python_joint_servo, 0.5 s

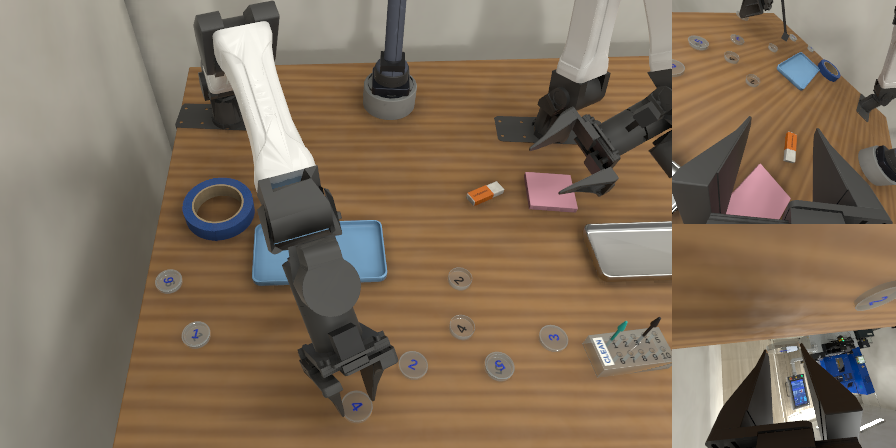R joints 24 45 71 16 84 -3, 607 -43 38, 63 39 -67, -50 86 3, 38. L joints -32 -11 150 60 26 89, 272 230 116, 36 -83 -42, -81 -50 31, 75. Camera 862 -50 702, -62 -4 -78, -6 100 0
right.servo_j([0.413, 0.793, 1.241, 0.276, 1.465, -0.053])
right.gripper.move(0.038)
left.servo_j([-0.564, -0.185, 2.612, 1.043, 0.454, 1.558])
left.gripper.move(0.075)

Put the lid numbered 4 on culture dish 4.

right.servo_j([0.559, 0.639, 1.480, 0.111, 1.409, 0.058])
right.gripper.move(0.036)
